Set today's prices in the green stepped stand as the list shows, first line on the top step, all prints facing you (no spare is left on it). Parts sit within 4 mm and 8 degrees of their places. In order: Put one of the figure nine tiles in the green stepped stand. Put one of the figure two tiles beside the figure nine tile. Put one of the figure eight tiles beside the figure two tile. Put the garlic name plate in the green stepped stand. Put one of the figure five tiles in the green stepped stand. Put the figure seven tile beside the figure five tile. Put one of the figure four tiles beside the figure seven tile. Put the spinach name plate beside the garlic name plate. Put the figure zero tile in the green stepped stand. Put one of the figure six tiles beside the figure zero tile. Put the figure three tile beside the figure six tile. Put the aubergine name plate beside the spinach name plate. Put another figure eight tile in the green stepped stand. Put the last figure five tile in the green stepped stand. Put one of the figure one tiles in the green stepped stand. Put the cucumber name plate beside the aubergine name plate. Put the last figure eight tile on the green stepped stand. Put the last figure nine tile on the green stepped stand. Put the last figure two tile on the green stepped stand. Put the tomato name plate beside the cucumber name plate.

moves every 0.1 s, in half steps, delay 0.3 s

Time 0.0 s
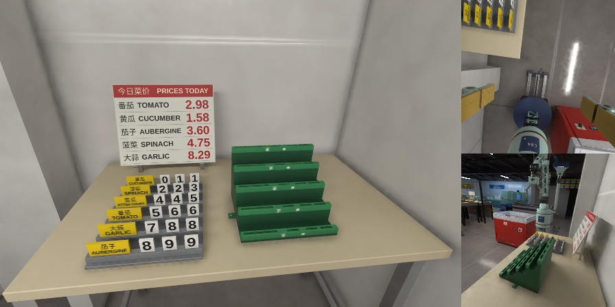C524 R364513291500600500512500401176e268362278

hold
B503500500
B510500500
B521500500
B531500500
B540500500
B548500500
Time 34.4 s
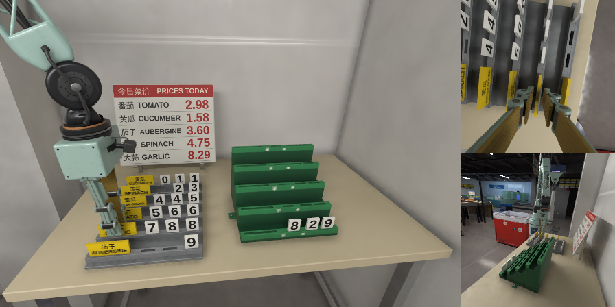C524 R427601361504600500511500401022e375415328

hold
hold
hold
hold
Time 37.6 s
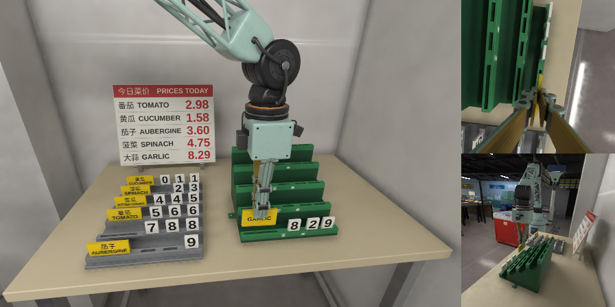C524 R518592364501600500511500401005e420449326

R500500500
hold
hold
hold
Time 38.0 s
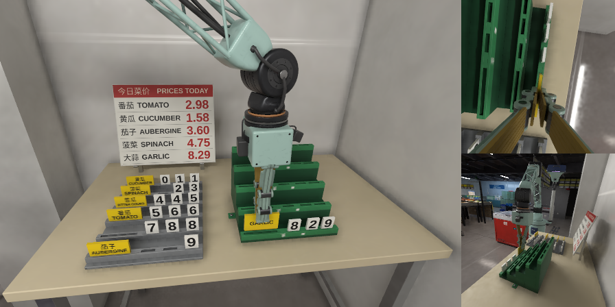C524 R519595364504600501511500401005e421450327

R500502500
R499506498500498500500
R499510498
R500510500
R501510502
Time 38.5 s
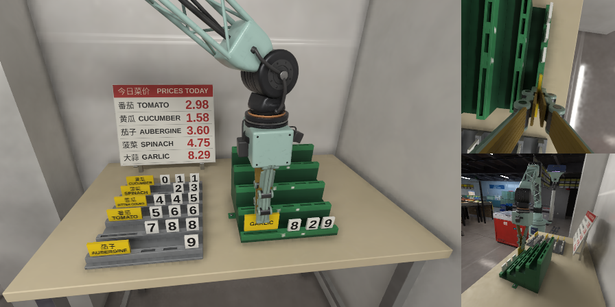C524 R519595364503600500511500401005e422451327

R500508500
R500510500
R500510500
R500510500
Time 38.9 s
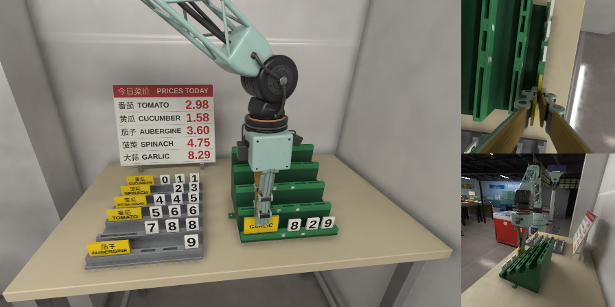C524 R519598364503600500512500401005e422452327

R500508500
R500508500
R500506500
R500502500500500500516
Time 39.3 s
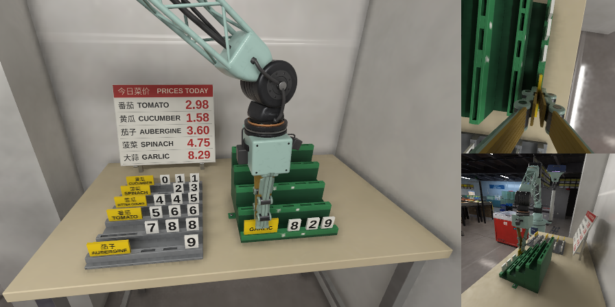C524 R519600364503600501512500401005e423452327

R500500500
hold
hold
hold
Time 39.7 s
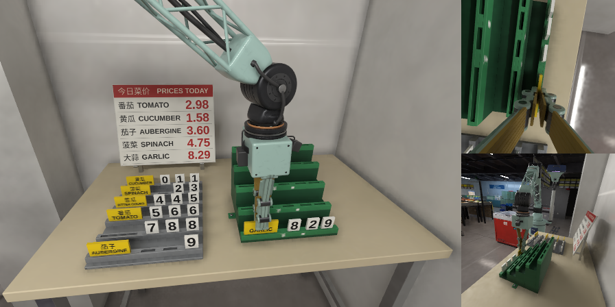C524 R519601364503600501512500401005e423453327

hold
hold
hold
hold
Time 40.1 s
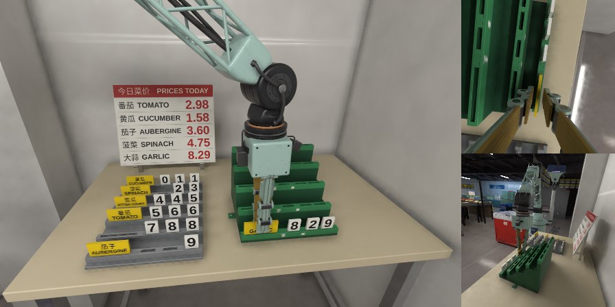C524 R519601364503600501512500401022e423453327

R497480499
R489460501
R461450508501500497500
R431456515
R405472518501500497500
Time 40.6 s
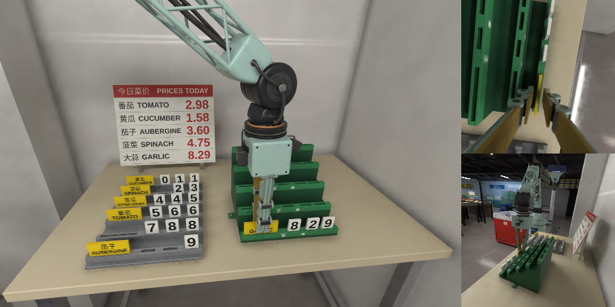C524 R519599364503600500512500401022e423452327

R394490520500500496500
R390498520
R391496522499500498500
R391500522500500500500
